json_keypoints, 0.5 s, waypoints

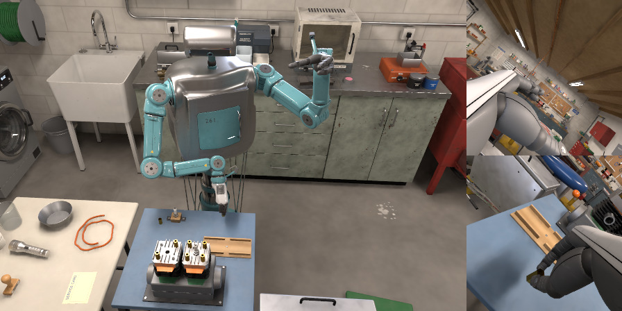R 341 -65 824, 0 1 -100, 96 -27 0, 1, tips 16 35 124, 16 59 125, 7 44 65. L 512 152 1552, 27 -96 5, -92 -28 -27, 96, tips 15 12 123, 21 -106 124, 4 -106 125. Base. Camera 1383 -418 2015, -73 28 -62, 36 93 0
{"right": {"points": [341.1, -65.6, 944.5, 331.1, -61.8, 824.5, 351.6, -67.7, 824.5], "thumb": [15.5, 35.2, 123.6], "index": [15.7, 58.8, 125.0], "middle": [6.7, 44.1, 64.8]}, "left": {"points": [479.1, 267.4, 1545.4, 458.1, 136.1, 1536.4, 565.2, 168.1, 1567.3], "thumb": [15.1, 11.9, 123.1], "index": [21.2, -105.6, 124.3], "middle": [4.1, -106.1, 125.3]}, "base": [0.0, 0.0, 0.000]}

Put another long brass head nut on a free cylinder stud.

{"right": {"points": [399.0, -156.5, 1007.8, 389.5, -153.4, 887.8, 409.1, -157.8, 887.8], "thumb": [16.4, 48.2, 118.7], "index": [17.7, 45.5, 120.3], "middle": [6.6, 44.1, 62.7]}, "left": {"points": [479.3, 266.8, 1545.7, 458.2, 135.5, 1536.7, 565.4, 167.5, 1567.5]}, "base": [-0.1, 0.0, 0.000]}
